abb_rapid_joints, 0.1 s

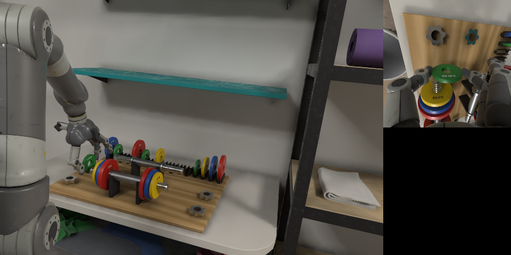R joints -23 0 7 120 -25 52 19, 491 207 110, 30 2 -95, 95 7 30, 64, tips 0 -44 175, 30 99 175, 0 43 178, -30 95 176. Torso joints 602. Base. Camera -299 -486 522, 91 34 -24, 37 -92 9
MoveAbsJ [-22.7,0.2,7.4,119.6,-25.0,52.4,19.2], vmax, fine, tool0;
g_MoveTo 63.7;
Set_thumb [0.0,-44.2,175.3];
Set_index [30.3,99.4,174.9];
Set_middle [0.0,42.8,177.6];
Set_ring [-30.3,95.0,176.0];
Set_torso [601.7];
Set_base [0.0,0.0,0.0];

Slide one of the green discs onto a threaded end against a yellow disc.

MoveAbsJ [-22.4,-1.3,7.1,122.6,-23.3,51.5,18.2], vmax, fine, tool0;
g_MoveTo 48.9;
Set_thumb [0.0,-12.6,166.5];
Set_index [30.3,99.2,175.0];
Set_middle [0.0,-8.0,158.6];
Set_ring [-30.3,94.8,176.1];
